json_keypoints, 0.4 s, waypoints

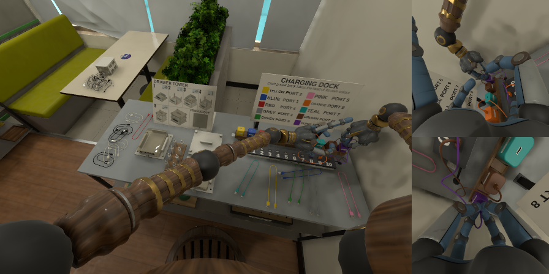R 627 -822 102, 10 -7 -99, 88 -46 12, 1, tips 0 -8 178, 10 2 179, -1 13 178, -15 -3 179. L 553 -609 239, -10 -99 0, -99 10 0, 40, tips 0 30 162, 146 0 157, 0 -30 163, -146 0 158. Base. Head 0 54. Camera 109 -6 885, 59 0 -81, 0 -100 0
{"right": {"points": [615.0, -812.9, 220.6, 617.7, -816.8, 100.2, 636.5, -826.6, 102.9], "thumb": [0.0, -8.2, 177.9], "index": [10.1, 1.6, 178.8], "middle": [-1.2, 12.8, 178.2], "ring": [-14.7, -2.8, 178.7]}, "left": {"points": [565.3, -489.8, 239.3, 523.3, -606.1, 239.3, 582.9, -612.2, 239.2], "thumb": [0.0, 29.7, 162.5], "index": [146.1, 0.2, 157.0], "middle": [0.2, -29.9, 162.8], "ring": [-145.6, -0.1, 157.6]}, "base": [0.0, 0.0, 0.000], "head": [-0.002, 0.942]}

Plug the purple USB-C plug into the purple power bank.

{"right": {"points": [617.7, -820.8, 215.1, 618.8, -819.6, 94.7, 636.4, -829.0, 96.4], "thumb": [0.0, 0.8, 172.5], "index": [-5.7, 0.5, 169.3], "middle": [-0.4, -0.8, 169.9], "ring": [1.5, 0.0, 169.4]}, "left": {"points": [565.4, -490.3, 239.0, 523.2, -606.6, 238.9, 583.1, -612.8, 238.8], "thumb": [0.0, 29.5, 163.3], "index": [145.9, 0.3, 157.3], "middle": [0.1, -30.0, 162.9], "ring": [-145.9, -0.2, 157.4]}, "base": [-0.1, 0.0, 0.000], "head": [-0.001, 0.943]}
